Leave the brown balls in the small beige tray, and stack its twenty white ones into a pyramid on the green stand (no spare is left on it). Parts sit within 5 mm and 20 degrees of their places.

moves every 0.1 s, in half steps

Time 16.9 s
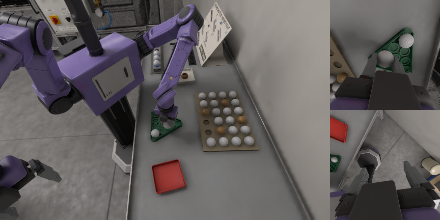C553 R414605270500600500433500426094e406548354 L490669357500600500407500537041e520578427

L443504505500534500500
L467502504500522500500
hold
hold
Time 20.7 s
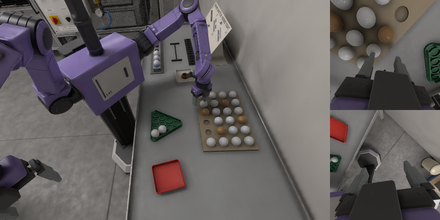C553 R414605270500600500433500426094e406548354 L535673393499600499412499453052e525584470

L553506536502466499500
L534502522502478499500
hold
L506500504
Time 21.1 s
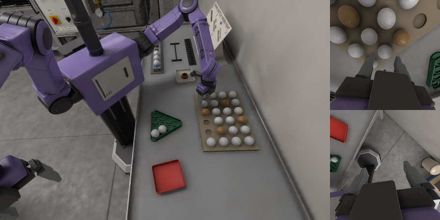C553 R414605270500600500433500426094e406548354 L542673398499600500420499440052e525585473

hold
hold
L500522500
L500540500499500498500
L500550500e513520490
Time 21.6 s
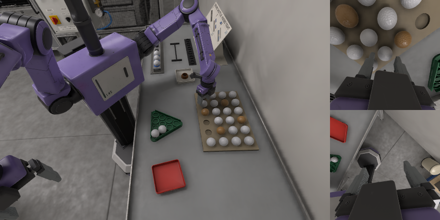C553 R413605270500600500433500426094e406548354 L542677398500600500420500439052e525585472

L500544500
L500532500
L500520500
hold
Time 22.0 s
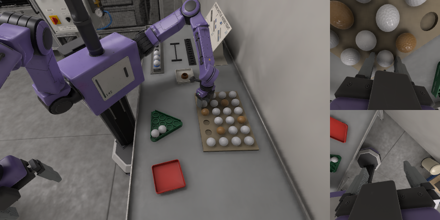C553 R414605270500600500433500426094e406548354 L543683398500600500420500439052e527587470

L500504500500500500460
L500502500500500500460
L500500500500500500460
L500498500
L500492500
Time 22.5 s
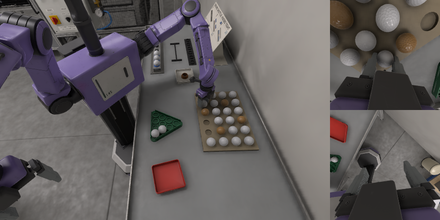C553 R414605270500600500433500426094e406548354 L543683398500600500420500439041e527588470

L500470500
L495444498
L480422489e482472514
L458414479500502500500
